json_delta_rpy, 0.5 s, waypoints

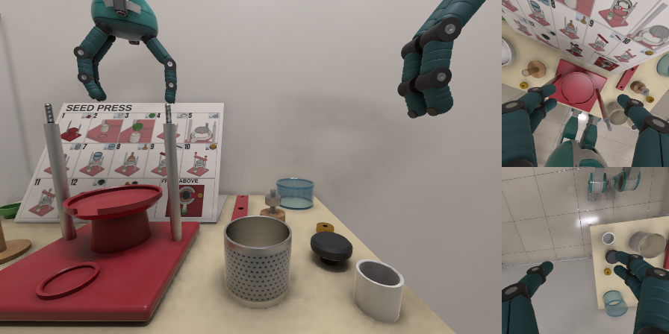R 379 -191 215, 0 0 -100, 0 100 0, 91, tips 0 -57 146, 12 51 147, -12 51 147. L 512 232 255, 0 0 -100, 41 -91 0, 91, tips 0 57 146, 12 -51 147, -12 -51 147. Base. Head 4 9. Camera 185 7 182, 98 8 -16, 8 -100 0

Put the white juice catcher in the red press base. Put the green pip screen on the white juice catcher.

{"right": {"position": {"x": -1.7, "y": 32.8, "z": -48.2}, "rotation": {"roll": 0.1, "pitch": 0.0, "yaw": 0.0}, "grip": 0.48, "thumb": {"thumb_x": 0.0, "thumb_y": 15.9, "thumb_z": 0.0}, "index": {"index_x": 0.0, "index_y": -15.9, "index_z": 0.0}, "middle": {"middle_x": 0.0, "middle_y": -15.9, "middle_z": 0.0}}, "left": {"position": {"x": 15.2, "y": 116.2, "z": 5.6}, "rotation": {"roll": 0.3, "pitch": 0.3, "yaw": 22.6}, "grip": 0.50, "thumb": {"thumb_x": 0.0, "thumb_y": -15.3, "thumb_z": 0.0}, "index": {"index_x": 0.0, "index_y": 13.9, "index_z": 0.0}, "middle": {"middle_x": 0.0, "middle_y": 13.9, "middle_z": 0.0}}, "base": {"forward": -0.1, "left": 0.1, "turn_left": 0.0}}
